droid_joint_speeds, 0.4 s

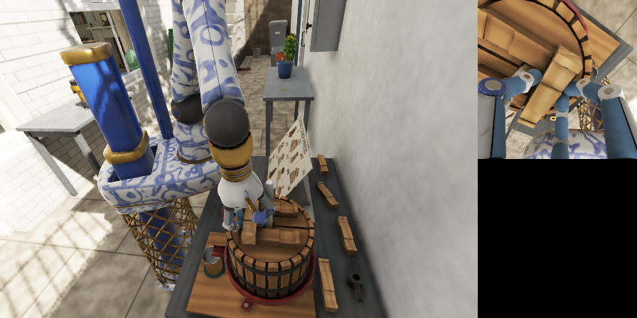R joints 51 18 -30 121 19 44 106, 162 -363 297, 7 1 -100, -94 33 -7, 26, tips 0 -31 147, 8 13 141, -9 14 141. Torso joints 506. Base. Camera 117 -675 701, 10 80 -58, 98 -18 -8

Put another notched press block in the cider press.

[-0.09, -0.29, -0.12, -0.09, -0.24, 0.32, 0.17, 0.60, 0.000, -0.018, -0.002, 0.052, 0.013, 0.012, -0.054, 0.014, 0.012, 0.000, 0.000, 0.000, 0.000]
